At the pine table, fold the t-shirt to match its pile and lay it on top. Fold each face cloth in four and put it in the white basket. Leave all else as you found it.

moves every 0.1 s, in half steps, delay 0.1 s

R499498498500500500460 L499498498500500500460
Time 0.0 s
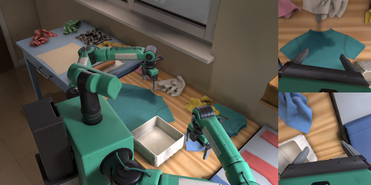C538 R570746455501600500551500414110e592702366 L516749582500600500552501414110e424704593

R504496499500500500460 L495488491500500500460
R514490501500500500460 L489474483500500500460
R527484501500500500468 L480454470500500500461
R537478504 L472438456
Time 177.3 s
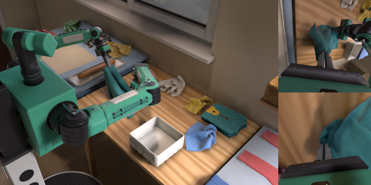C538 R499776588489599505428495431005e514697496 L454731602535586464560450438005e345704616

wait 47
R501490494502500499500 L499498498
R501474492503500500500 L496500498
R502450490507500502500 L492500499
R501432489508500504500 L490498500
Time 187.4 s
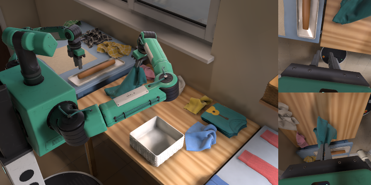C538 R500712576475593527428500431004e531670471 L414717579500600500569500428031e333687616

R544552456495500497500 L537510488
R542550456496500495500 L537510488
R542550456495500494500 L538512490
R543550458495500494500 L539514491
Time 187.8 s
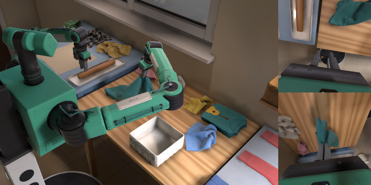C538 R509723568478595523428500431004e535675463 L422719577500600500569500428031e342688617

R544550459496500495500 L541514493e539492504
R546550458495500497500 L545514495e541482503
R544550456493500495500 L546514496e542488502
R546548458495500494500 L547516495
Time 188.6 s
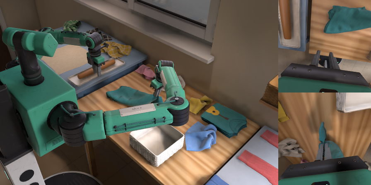C538 R528745551484597517428500431004e540683449 L441727576500600500569500428031e360688618

R511512486499500498500 L514504499
R503504495499500498500
hold
hold
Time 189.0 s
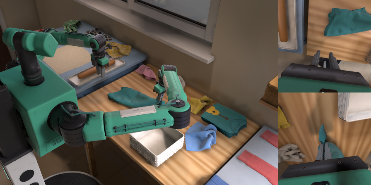C538 R532748548486598515428500431004e540683447 L445728576500600500569500428031e364689618

hold
hold
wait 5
L509506505500506500497
L523512512500516500500
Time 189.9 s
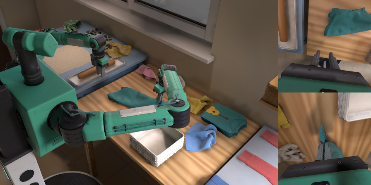C538 R531748548486598515428500431004e540683447 L445728576500600500569500428031e364689618

R499498498 L536520519500528500500
L547526523500536500500
L551528525500538500500
L551528525500538497500
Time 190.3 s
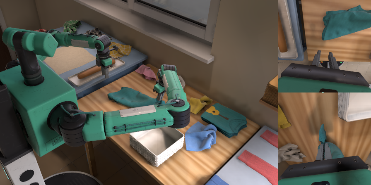C538 R531748548486598515428500431004e540683447 L452733580500600500555500417028e369691617

L550528524500540497500
L548528521502540499500
L548528521500538500500e539506491
L546528519500538500500e536506491
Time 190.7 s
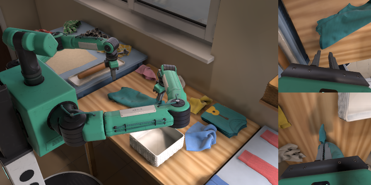C538 R531748548486598515428500431004e540683447 L463739585500600500529500404028e376694616

L545526517502538499500e538508490
L541526516500540497500e535510489
L540526514499538496500
L540526514499538496500
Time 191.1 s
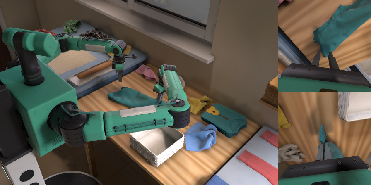C538 R531748548486598515428500431004e540683447 L473745589500600500501500400028e383695614

L540526511499538496500
L540526511499540496500
L539526510499540493500
L536526509499538493500
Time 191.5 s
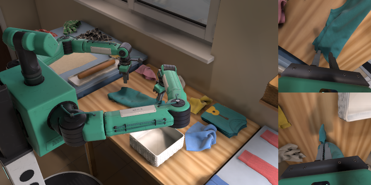C538 R531748548486598515428500431004e540683447 L481751592502600498473499404028e389698612

L536526509498538494500
L535526508499538496500
L535524505499538496500
L532524505499536496500e531508485
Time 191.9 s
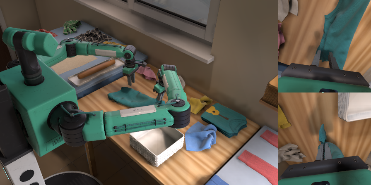C538 R531748548486598515428500431004e540683447 L489757594504600496447499415028e394701609

L525518503499530496500e524504488
L517512502499522496500
L507506499500512497500
hold
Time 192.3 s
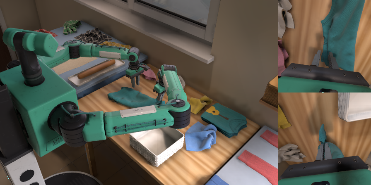C538 R531748548486598515428500431004e540683447 L495762595506600493430499429028e399702607

hold
hold
hold
L500502497500500500496
L505510493500500503500
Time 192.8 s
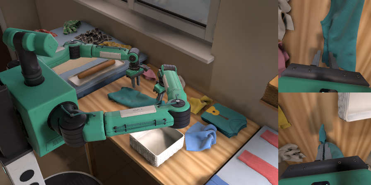C538 R531748548486598515428500431004e540683447 L495762595506600494428500430028e399703607

L510518490498500504500
L513524487498500507500
L513526487498500507500
L513524487498500507500
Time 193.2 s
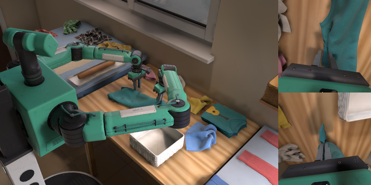C538 R531748548486598515428500431004e540683447 L498767593502600492428496430024e403704605

L508518488
L505512491500500503500
L502506496
hold
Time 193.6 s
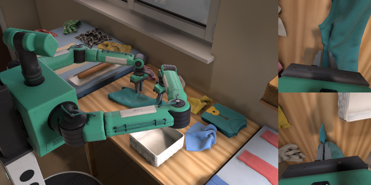C538 R531748548486598515428500431004e540683447 L500771591499600491428493430024e407707602

hold
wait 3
L497504500
L497510500
L497516500
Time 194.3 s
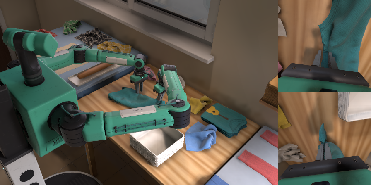C538 R531748548486598515428500431004e540683447 L500771591499600491428493430024e408707601

L499520498
L499524498
L499524498
L499518498
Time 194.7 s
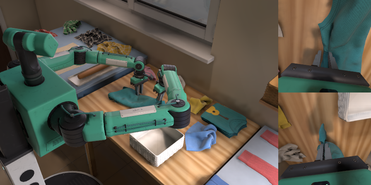C538 R531748548486598515428500431004e540683447 L500776591499600491428493431024e408709600

L499512498
L497508500
hold
L497504500
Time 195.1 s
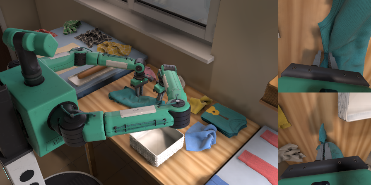C538 R531748548486598515428500431004e540683447 L500778591499600491428493431024e408711600

hold
L497504500500500500477
hold
hold
hold
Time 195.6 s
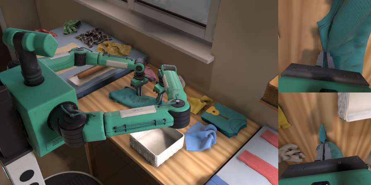C538 R531748548486598515428500431004e540683447 L500778591498600491428492431003e408711600

hold
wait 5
L497494503500500497500
L494480502e495486507
R498494501 L491462505501500494500
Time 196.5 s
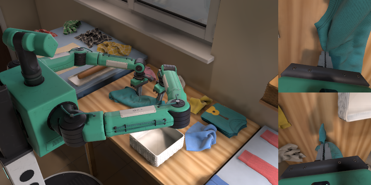C538 R531748548486598515428500431004e540683447 L500778591499600491428493431002e408711600

R498490501 L488446504501500494500
R497484503 L484440503499500493500
R496482501 L484436503498500494500
R496480501 L483436504498500494500
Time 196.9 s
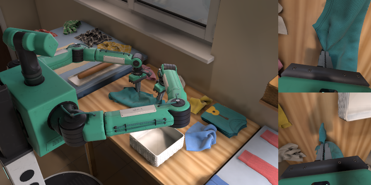C538 R532747548486598515428500431004e540682448 L498768592503600491428496430002e403706604

R497480503 L483434501498500494500
R497478503 L480430501499500493500
R496476501 L479430499499500493500e477470516
R493470501 L477426500498500494500e479466515
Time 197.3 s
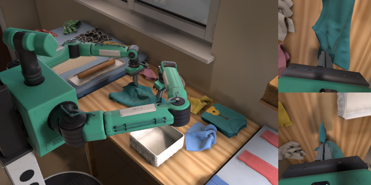C538 R531743549486598515428500431004e540681448 L495755593508599490428499430002e398701608

R492462499501500502500 L474424500496500495500
R487450497503500503500 L472422497495500497500
R482438494503500503500 L468416495493500495500
R475426492503500503500 L464412493495500494500
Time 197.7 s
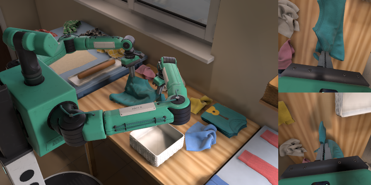C538 R530736549485597516428500431004e540678447 L490739593512599488428500430002e391694611

R471418490504500502500 L461410493495502494500e469468512
R469416487 L458412490495502497500e470464511
R469412487503500503500e495462494 L459410487495500497500
R469414484 L460412486493500495500
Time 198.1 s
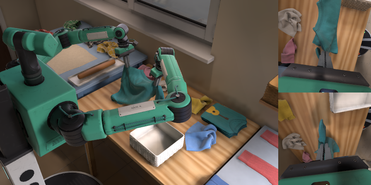C538 R524719547483597518428501431004e539671444 L483721591516597484428500431002e384687614

R469412484503500503500 L461412483493500495500
R468420480503500503500 L459420482495500497500
R470422478504500505500 L461420480496500495500
R467422475505500506500 L460420476495500494500
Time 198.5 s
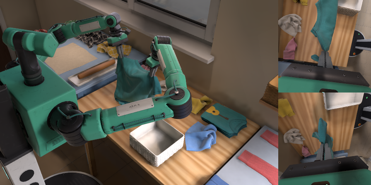C538 R518702544481596520428500431004e538664441 L474703588519596480428500430002e378681616

R463424473505500506500 L459422474493502495500
R459422469504500505500e494468479 L456422471495502497500
R458422467504500505500 L455424470495500497500
R457422463504500505500 L454424468496500495500e479468499
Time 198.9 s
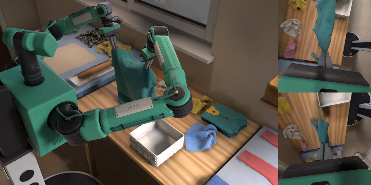C538 R510686538478595524428500431004e538658437 L466687583523594477428500431002e373676616

R457426463504498505500 L455428467496500495500e480466498
R464438468505500503500 L463442471496500498500
R474454475503500503500 L472458479496500498500
R486476486 L484478487
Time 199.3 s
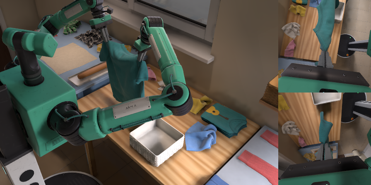C538 R502671531475593527428501431004e536652432 L457672577526593474428500430002e368669616

hold
R497498500501500502500
hold
hold
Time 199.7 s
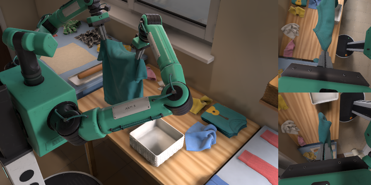C538 R500668530474593527428500431004e536651431 L456670576526593473428500430002e367668616

hold
L499498498
hold
hold
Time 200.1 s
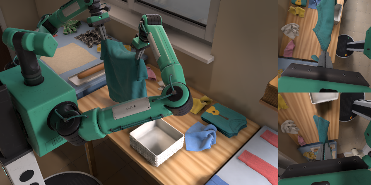C538 R500668530474593527428500431004e536651431 L456670576526593473428500430002e368668616

hold
R496498498
hold
hold
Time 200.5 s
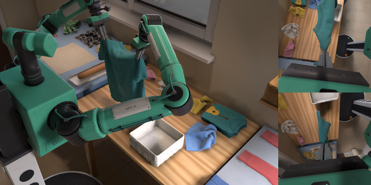C538 R500668530474593527428500431004e536651431 L456670576526593473428500430002e368668616

hold
hold
hold
hold
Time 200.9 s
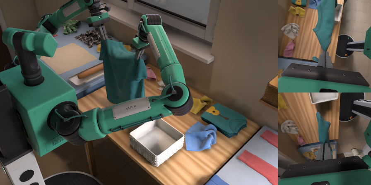C538 R500668530474593527428500431004e536651431 L456670576526593473428500430002e368668616

hold
hold
hold
hold
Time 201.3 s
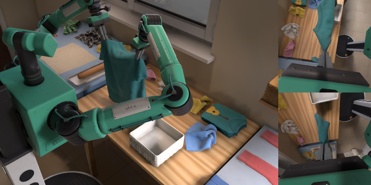C538 R500668530474593527428500431004e536651431 L456670576526593473428500430002e368668616

hold
hold
hold
hold
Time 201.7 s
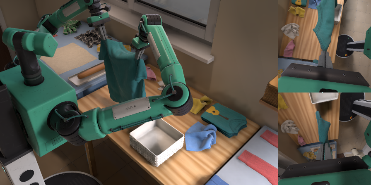C538 R500668530474593527428500431004e536651431 L456670576526593473428500430002e368668616

hold
hold
R496498495 L496498495
R486498486 L486498486
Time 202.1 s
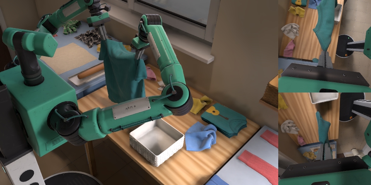C538 R500668530474593527428500431004e536651431 L456670576526593473428500430002e368668616

R472498471 L470498473
R455498454 L452498457
R444498440e498496463 L439498444
R440498435e496492460 L436498441
